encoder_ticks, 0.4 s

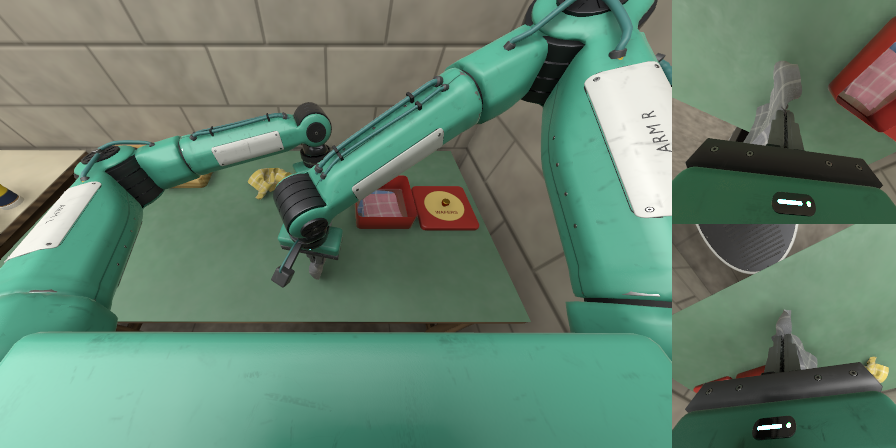R joints 110 5 -110 124 91 -68 128, 360 46 210, 11 -1 -99, 21 98 1, 3. L joints 79 24 -81 98 89 -95 -83, 541 42 196, -14 -5 -99, 40 -92 -1, 3. Torso joints 684. Base. Head 0 54. Camera 129 1 664, 58 0 -81, 0 -100 0
3301,2107,800,3461,3089,1276,3508,3,2942,2325,1124,3165,3058,968,1103,3,684,0,0,2048,2049,2666

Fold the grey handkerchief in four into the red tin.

3348,2089,875,3443,3181,1238,3497,5,2989,2355,1168,3180,3129,902,1030,5,685,0,0,2048,2050,2666
